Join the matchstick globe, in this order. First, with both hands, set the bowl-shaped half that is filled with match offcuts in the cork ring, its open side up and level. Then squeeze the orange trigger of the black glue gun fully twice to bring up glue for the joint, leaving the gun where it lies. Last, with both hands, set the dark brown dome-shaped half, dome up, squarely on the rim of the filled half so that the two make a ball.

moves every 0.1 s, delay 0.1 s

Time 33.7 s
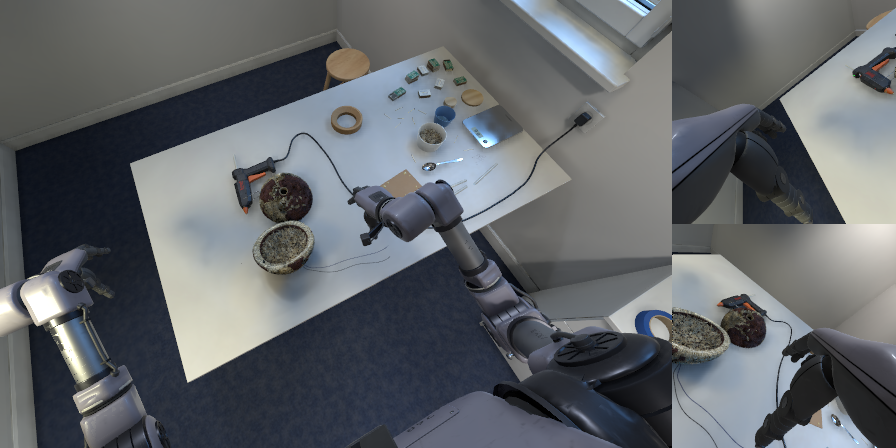C568 R518667320500600500454500589096t515488623i526605624m505606625r484606622l460602603e590648252 L356667283500600500546500411096t515512623i526395624m505394625r484394622l460398603e416638200 E473568

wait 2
R497500498499500502500
R494500496498501505500
R489500492496502509500
R485499489494503512500
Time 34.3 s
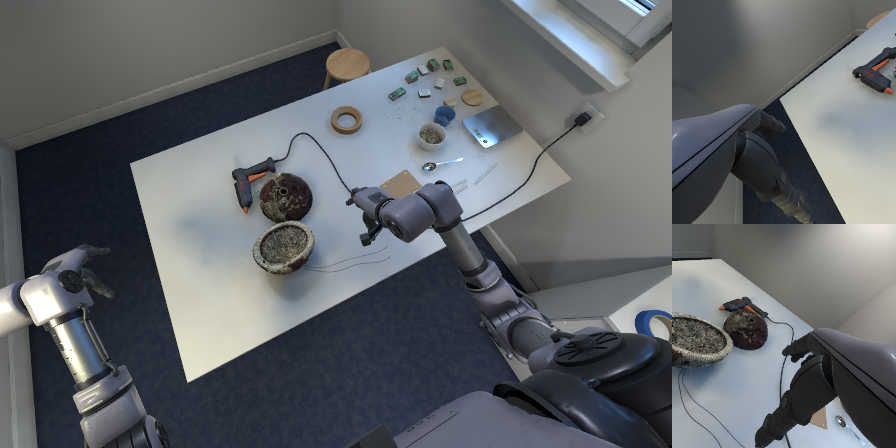C568 R515667319493600497456500590096t515488623i526605624m505606625r484606622l460602603e590648252 L356667283500600500546500411096t515512623i526395624m505394625r484394622l460398603e416638200 E473568

R482498487492503515500
R479495484489505519500
R476492482487506522500
R474488480484508526500
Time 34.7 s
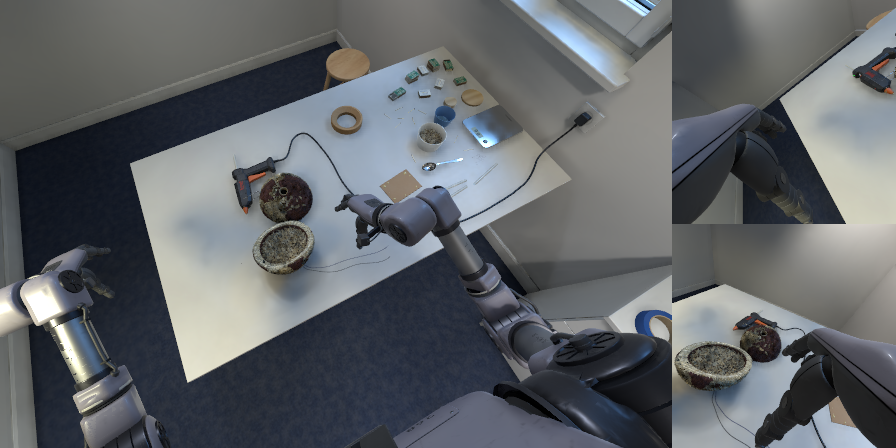C568 R504664311463591482463503593096t515488623i526605624m505606625r484606622l460602603e590649249 L356667283500600500546500411096t515512623i526395624m505394625r484394622l460398603e416638200 E473568

R474484480481509528500
R476479480476511531500
R478473482473513533500
R482469486469515535500
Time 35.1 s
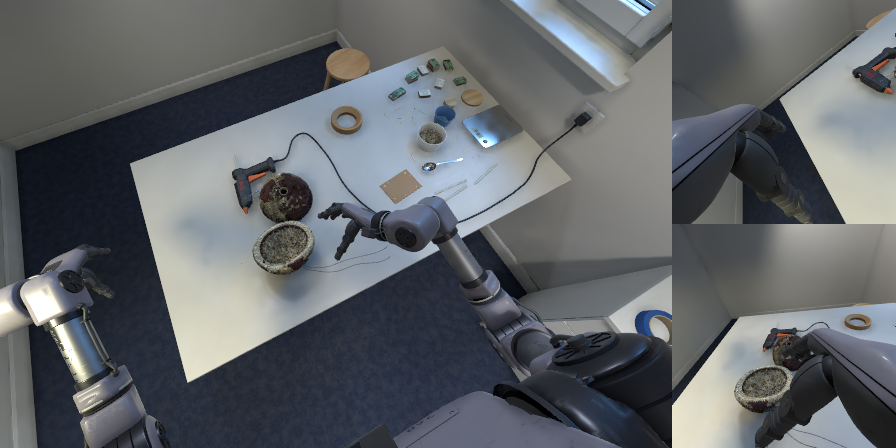C568 R493653302424555466474522594096t515488623i526605624m505606625r484606622l460602603e592649244 L356667283500600500546500411096t515512623i526395624m505394625r484394622l460398603e416638200 E473568

R487465493465517536500
R495463501460518537500
R504463509456519538500
R513467518453520539500
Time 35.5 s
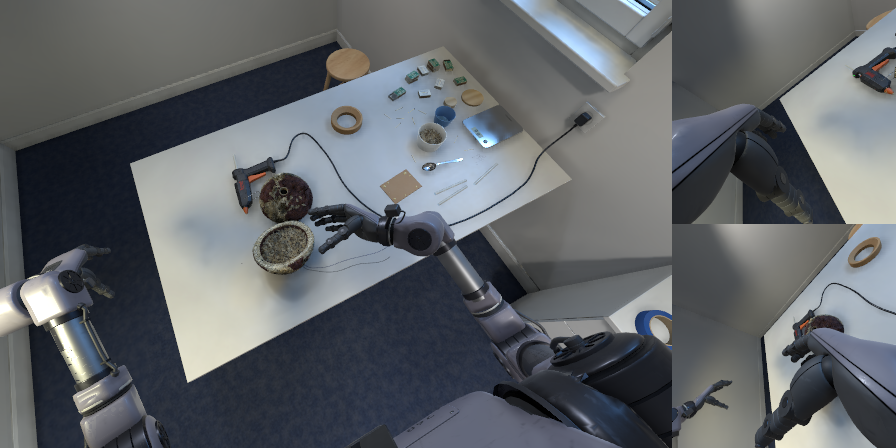C568 R490637303404497472476556579096t515488623i526605624m505606625r484606622l460602603e593649237 L356667283500600500546500411096t515512623i526395624m505394625r484394622l460398603e416638200 E473568

R523472528449522541500
R532481538446523543500
R540492545445523544500
R547503551443525548500
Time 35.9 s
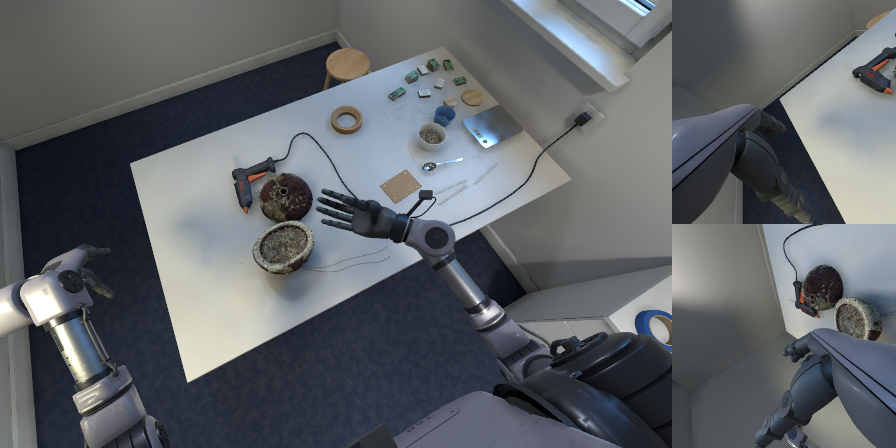C568 R506627323431438538445578529096t515488623i526605624m505606625r484606622l460602603e594649230 L356667283500600500546500411096t515512623i526395624m505394625r484394622l460398603e416638200 E473568

R552517554442527552500
R552535550443528553500
R550554542442528555500
R541568528444527556500
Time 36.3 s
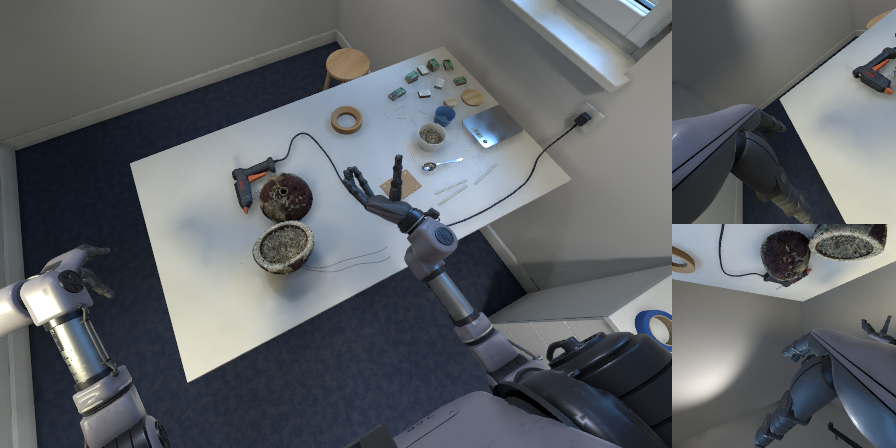C568 R530645344499471596406532509096t515488623i526605624m505606625r484606622l460602603e586651223 L356667283500600500546500411096t515512623i526395624m505394625r484394622l460398603e416638200 E473568

R529576515446525555500
R515575505450522552500
R504564502455519548500
R495553502458517546500
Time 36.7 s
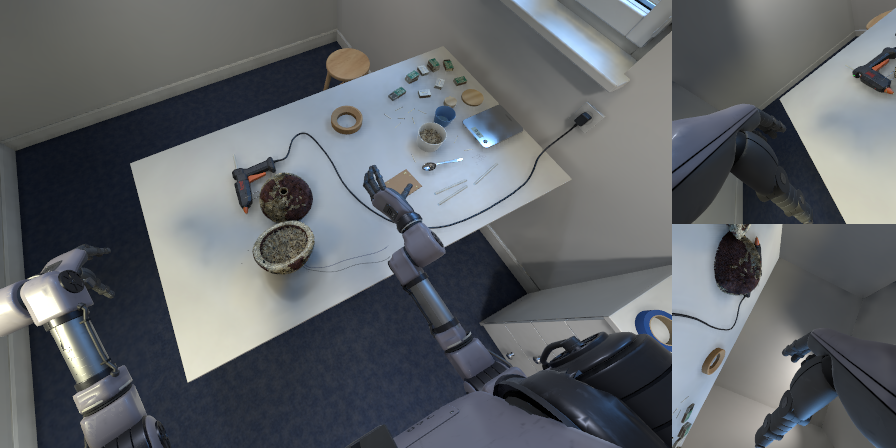C568 R537677347521549585410475536096t515488623i526605624m505606625r484606622l460602603e575653221 L356667283500600500546500411096t515512623i526395624m505394625r484394622l460398603e416638200 E473568

R486541503461515543500
R481532501463513540500
R476525497464511537500
R472519494465509534500
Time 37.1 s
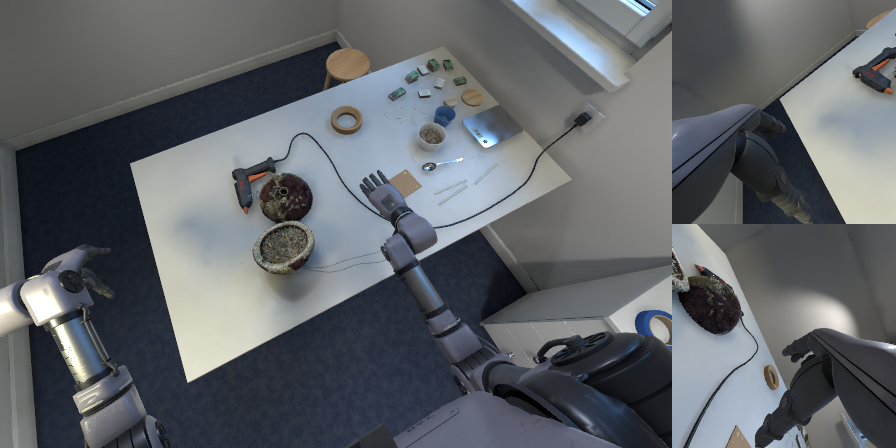C568 R527692344492589544440460570096t515488623i526605624m505606625r484606622l460602603e572654230 L356667283500600500546500411096t515512623i526395624m505394625r484394622l460398603e416638200 E473568

R469513491466507531500
R469506489468506527500
R470501488470505524500
R472497488472503522500
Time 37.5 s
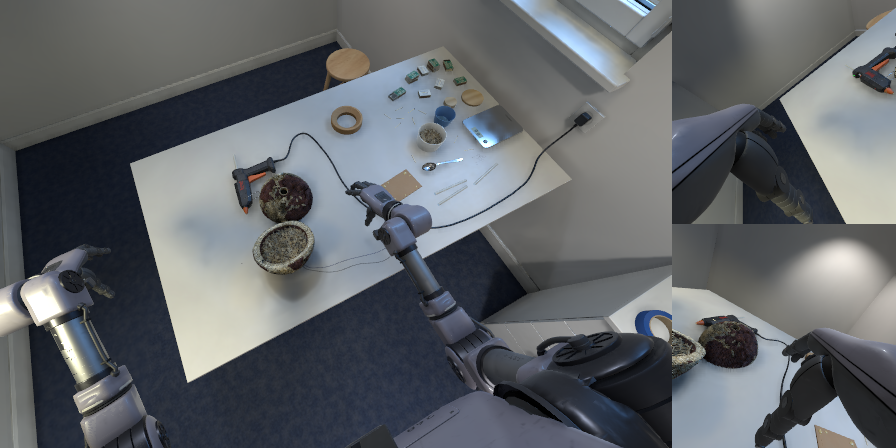C568 R512694338458591503460478589096t515488623i526605624m505606625r484606622l460602603e570654238 L356667283500600500546500411096t515512623i526395624m505394625r484394622l460398603e416638200 E473568

R475494488474502519500
R478492489478501516500
R481491490481500513500
R483491491483499511500
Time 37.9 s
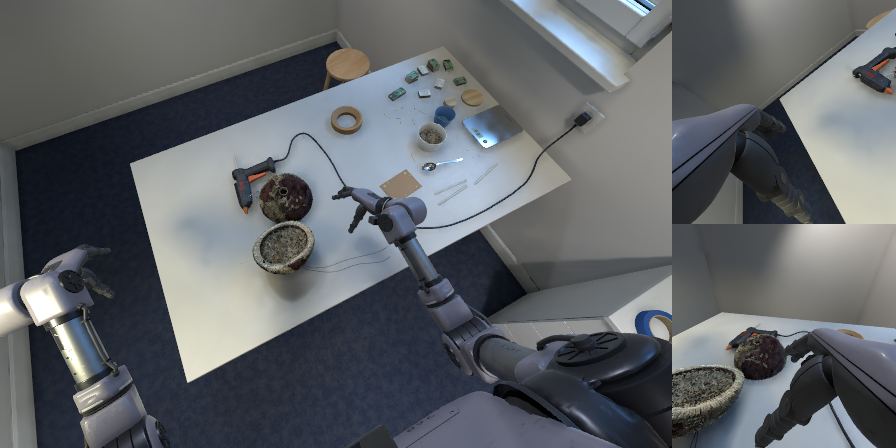C568 R503690332439576477464499593096t515488623i526605624m505606625r484606622l460602603e569654244 L356667283500600500546500411096t515512623i526395624m505394625r484394622l460398603e416638200 E473568

R487492493486499508500
R491493494490500506500
R495495496494500504500
R498498498497500502500
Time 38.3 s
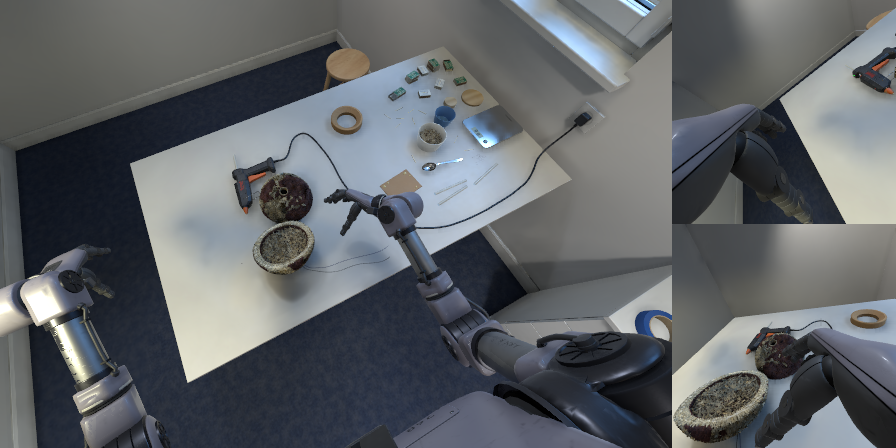C568 R499687330434567468463508593096t515488623i526605624m505606625r484606622l460602603e569653246 L356667283500600500546500411096t515512623i526395624m505394625r484394622l460398603e416638200 E473568

hold
hold
R500500500
B504502500
B509506500
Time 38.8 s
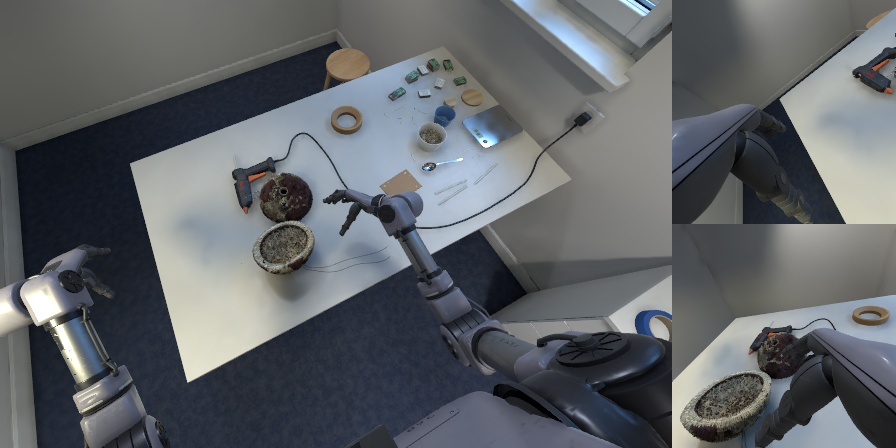C568 R498688330433567467463508593096t515488623i526605624m505606625r484606622l460602603e569653247 L355668283500600500546500411096t515512623i526395624m505394625r484394622l460398603e416638201 E473568

B512507500
hold
hold
hold
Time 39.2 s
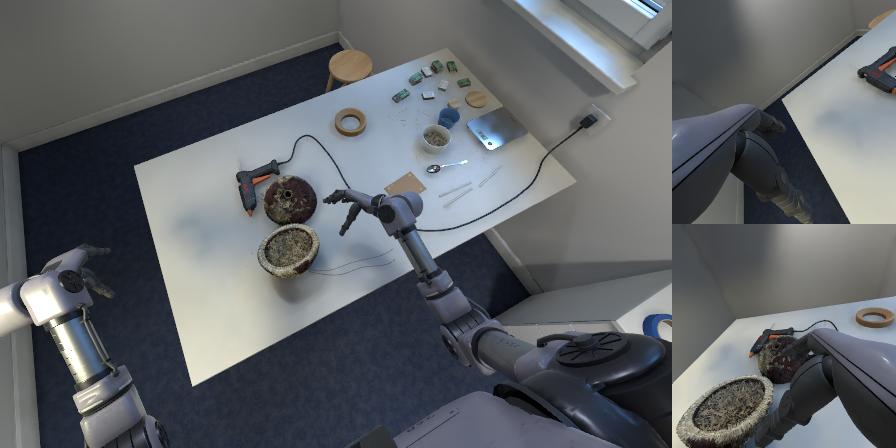C568 R503686333433567468463508593096t515488623i526605624m505606625r484606622l460602603e573652249 L360666286500600500545500411096t515512623i526395624m505394625r484394622l460398603e420636204 E473568

hold
hold
hold
hold
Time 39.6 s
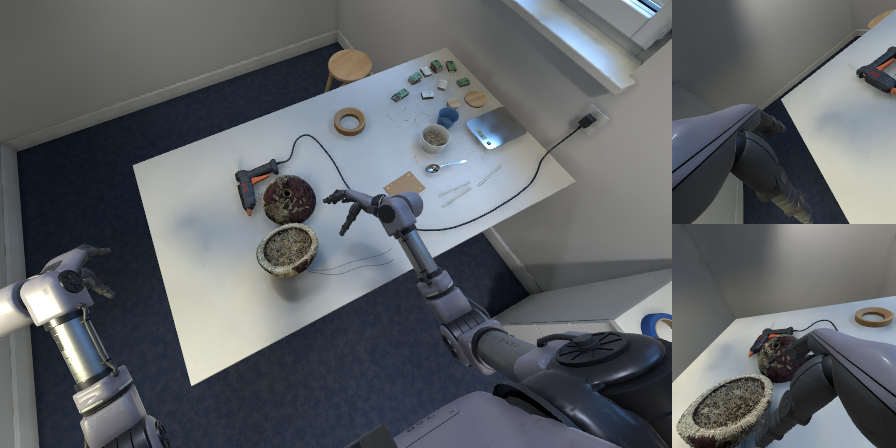C568 R502686333433567468463508593096t515488623i526605624m505606625r484606622l460602603e573652249 L359666286500600500545500411096t515512623i526395624m505394625r484394622l460398603e419636204 E473568

E511500
E536500
E567499
E591499
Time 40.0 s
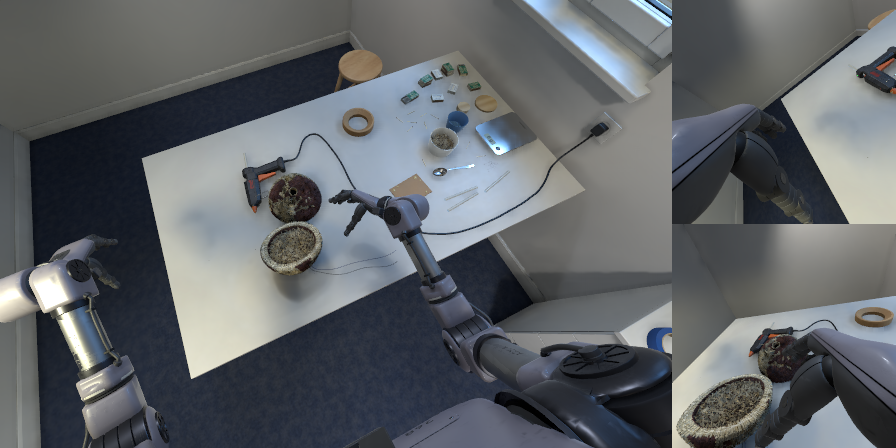C568 R506685333432567470467508594096t515488623i526605624m505606625r484606622l460602603e573652246 L361666292500600500542500409096t515512623i526395624m505394625r484394622l460398603e418636207 E479568

E594499
E573500
hold
hold
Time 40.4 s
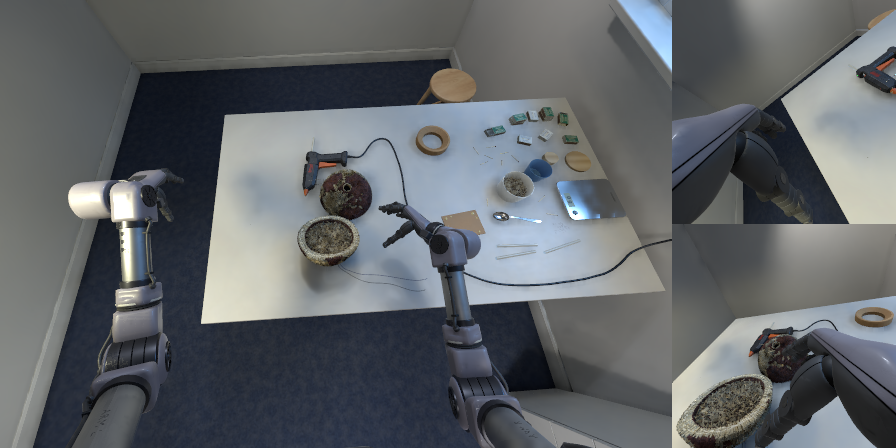C568 R538685328426567496502508600096t515488623i526605624m505606625r484606622l460602603e570651223 L387665340500600500507500400096t515512623i526395624m505394625r484394622l460398603e411636241 E499568

hold
hold
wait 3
R500502500499500500500t500503501i500497501m500497500r500497500l501498501 L506504498499499498500t500497501i500503501m500503500r500504500l501502501
R499504501497500500500t500507501i499493501m500493500r501493500l501495503 L514508496497498495500t500494501i499507501m500507500r501507500l501505503
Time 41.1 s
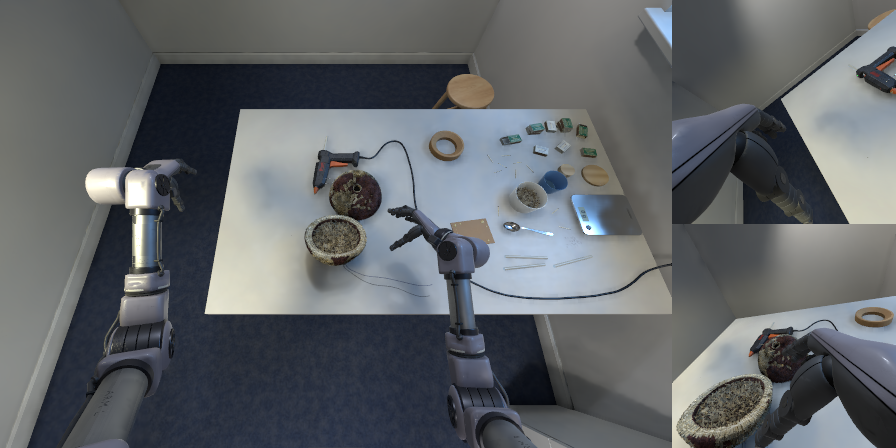C568 R543685325426567501509508599096t515488623i526605625m505606625r484606622l460602603e569651219 L395665347501600500501500400096t515512623i526395625m505394625r484394622l460398603e412636247 E500568

R498506502495500500500t500510501i499490501m500490500r501490500l502493504 L525514493495497491500t500490501i499510501m500510500r501510500l502507504
R497508503494500500500t500511500i499490500m500489500r501489500l501494503 L531518492494496489500t500489501i499510500m500511500r501510500l501506503
R497510503493500500500t500510500i499490500m500489500r501489500l501493503 L538522489493495487500t500489500i499510500m500511500r501511500l501507503
R497512502492500500500i499490500m500489500r501490500l502493503 L542524488492494485500t500490500i499510500m500511500r501510500l502507503
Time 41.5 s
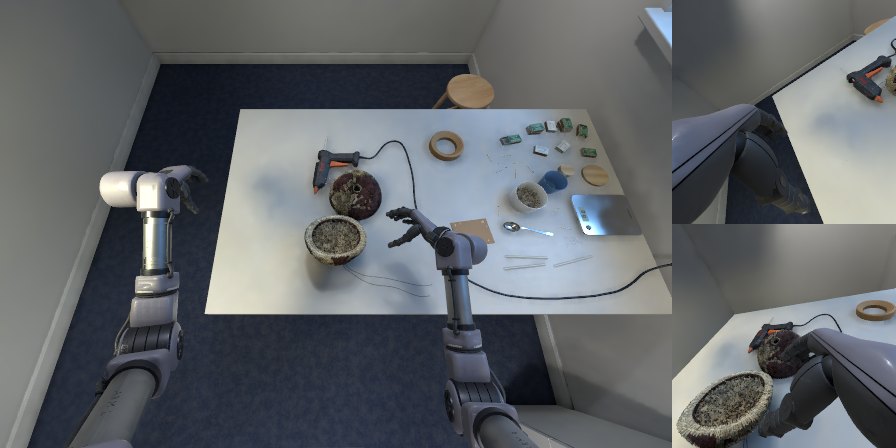C568 R542688326426567495509517598076t515501624i525592626m505593625r485593622l462593607e567651223 L408672343516598492506491401077t515499625i525408626m505407625r485407622l462407607e418639245 E500568

R497511503492500500500t500511501i500495500m500497500r500494500l501494502 L543525488491495484500t500491500i500504500m500502500r500505500
R497512503492500500500t500502500i500501500m500499500r500499500l500499500 L543526488491495484500t499500500i500499500m500501500r500501500l500501500
R497511504492500500500t500503500i500499500m500498500r500499500l500499500 L543525488491494484500t500499500i500501500m500502500r500502500l500501500
R496512503491500500500t500507500i500495500m500496500r500499500l500498500 L544525487491494484500t500491500i500505500l501502500
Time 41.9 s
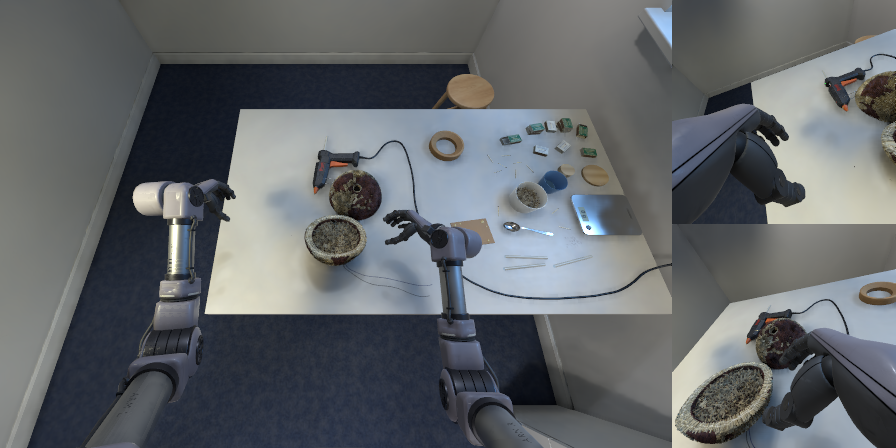C568 R541693326426566488508527596065t515508625i524588626m505589625r486587622l463589609e565650228 L425681339536592483510478403067t515493625i524412626m505411625r486412622l463411609e426643244 E500568

R496511503492500500500t501523497i499486499m500493499 L544526487491494484500t501475497i499514499m500507499
R497512503492500500500t500499500i500500499m500499500 L543526487492495485500t500501500i500500499m500501500
R497512503492500500500i500503500r500499500l500499500 L544527487492494484500t500508500i500497500
R497512503492500500500 L543527488492494485500
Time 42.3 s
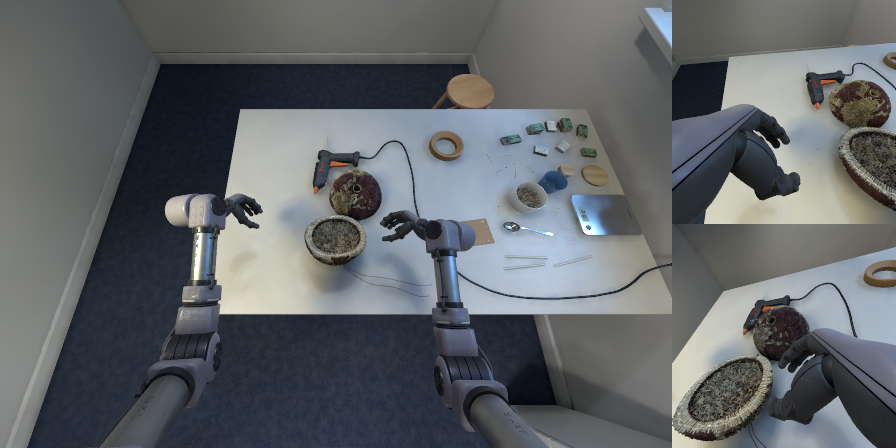C568 R540698327425563480508539592049t516518624i524581625m505584625r486586622l464586609e563648234 L444692333557579476511464407049t515482624i524419625m505416625r486414622l464414609e434645241 E500568

R495516502493500500500i500502500 L539529489493495487500
R493521502494500500500i500501500 L535531491494496489500
R492526501496500499500 L527532494496497492500
R491530501498500499500 L521534496498498495500
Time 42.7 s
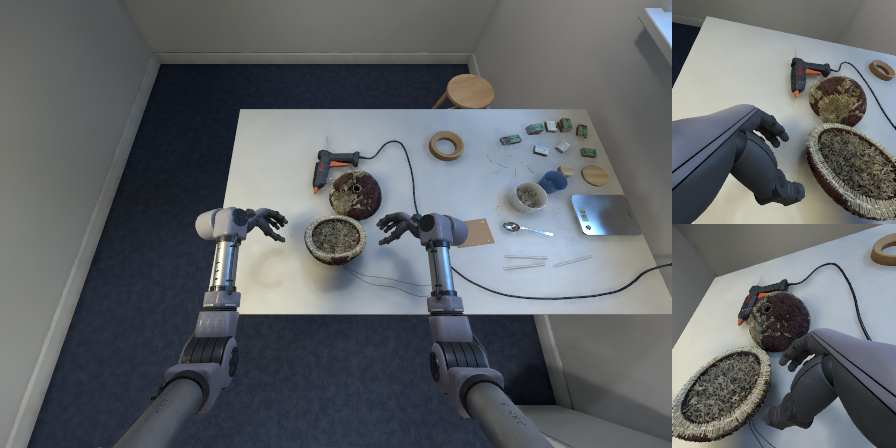C568 R537706328425561474508548588062t515508625i524585625m505585625r486586622l464585609e560646240 L462705328573563474509453413062t515492624i524415626m505415625r486414622l464414609e441646240 E500568

R491531500 L514532498
R491527500500500500500 L510528499500500500500
R493520500 L507521500
R496513501 L504514501
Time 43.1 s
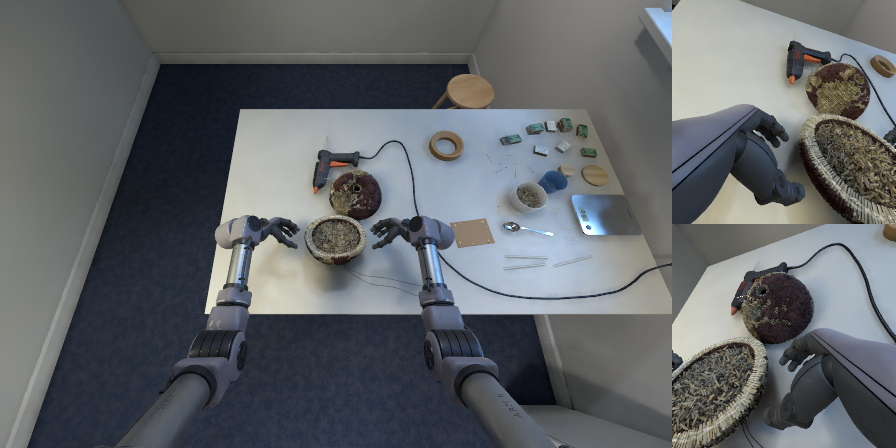C568 R534717328425561473508548587062t515508625i524585625m505585625r486586622l464585609e558645245 L466716328574561473509452413062t515492624i524415626m505415625r486414622l464414609e444645244 E500568

R498507500 L501507500
hold
hold
hold
